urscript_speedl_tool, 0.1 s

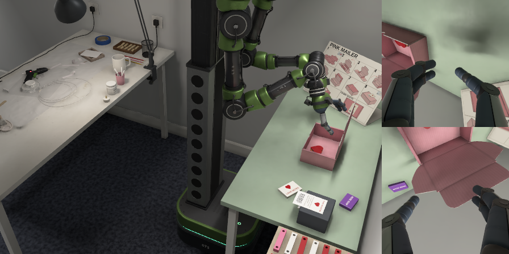R 592 995 1361, 67 74 -3, 49 -41 77, 104, tips 0 -61 146, 12 60 147, -12 60 147. L 657 1156 1697, 14 85 -51, 42 42 80, 37, tips 0 28 145, 12 -26 147, -12 -27 147. Base. Camera 2052, 0 60 80, 100 0 0

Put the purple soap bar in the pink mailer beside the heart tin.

speedl(in_tool([-0.201, -0.093, 0.036, -0.05, -0.07, 0.40]), a=5) # right
rq_move(43) # right
set_thumb([0.000, 0.000, 0.000]) # right
set_index([0.000, 0.000, 0.000]) # right
set_middle([0.000, 0.000, 0.000]) # right
speedl(in_tool([0.000, 0.000, 0.000, 0.00, 0.00, 0.00]), a=5) # left
rq_move(180) # left
set_thumb([0.000, 0.000, 0.000]) # left
set_index([0.000, 0.000, 0.000]) # left
set_middle([0.000, 0.000, 0.000]) # left
set_base([0.000, 0.000, 0.00])
